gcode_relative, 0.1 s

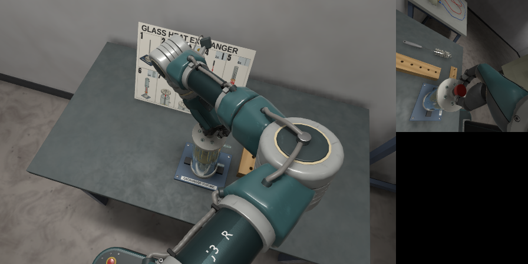R 536 -201 317, 0 0 -100, -30 -95 0, 26, tips 14 26 124, 23 66 125, 6 67 125, -10 43 56, -22 42 51. Base. Camera 205 -235 918, 45 9 -89, 28 -96 4

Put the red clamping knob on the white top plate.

G91 G1 X0.2 Y-0.4 Z-0.1 A-0.1 B0.0 C-0.6 S27.2
M100 (index) -0.5 1.2 0.0
M100 (middle) 0.0 0.9 0.1
